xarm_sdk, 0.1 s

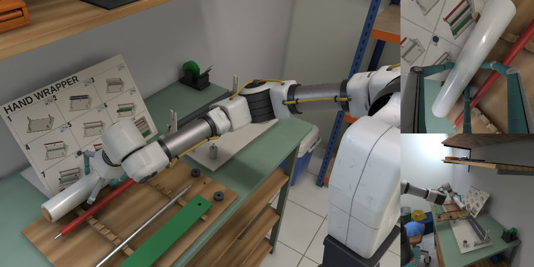R 626 249 886, 54 8 -84, -83 -12 -54, 70, tips 0 -42 199, 35 21 200, -36 20 200. Base. Camera -79 510 1616, 57 -54 -62, -68 -73 1
arm.set_servo_cartesian([625.9, 248.8, 886.2, -147.1, 0.1, -81.8])
arm.set_gripper_position(342)
arm.move_thumb(0.0, -42.4, 199.0)
arm.move_index(35.4, 20.7, 199.8)
arm.move_middle(-36.0, 20.4, 200.0)
base.move(0.0, 0.0, 0.0)

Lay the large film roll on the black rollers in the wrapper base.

arm.set_servo_cartesian([627.0, 248.2, 898.6, -147.0, 0.1, -81.9])
arm.set_gripper_position(270)
arm.move_thumb(0.0, -25.1, 196.4)
arm.move_index(25.0, 6.3, 196.9)
arm.move_middle(-26.2, 5.1, 197.1)
base.move(0.0, 0.1, 0.0)
